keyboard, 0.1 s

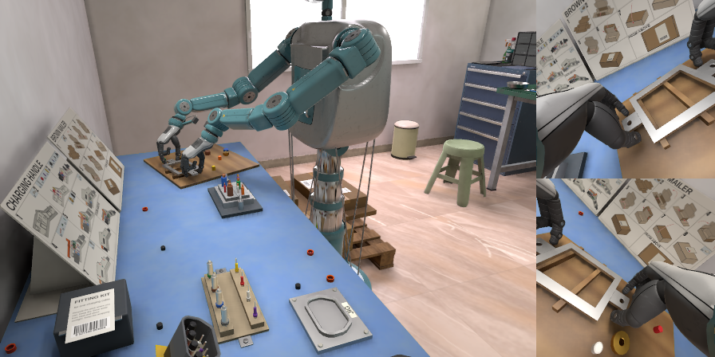R -407 520 1433, 11 98 -14, -76 0 -65, 24, tips 15 20 124, 16 74 126, 7 44 74. L -291 521 1295, -11 98 13, 76 0 64, 24, tips 15 -20 125, 15 -73 125, 6 -44 74. Base. Camera 554, -1 39 92, 100 2 0

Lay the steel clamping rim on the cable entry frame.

R> x1 thumb 0 3 0 index -1 -3 0 L> x1 thumb 0 -4 0 index 0 2 0
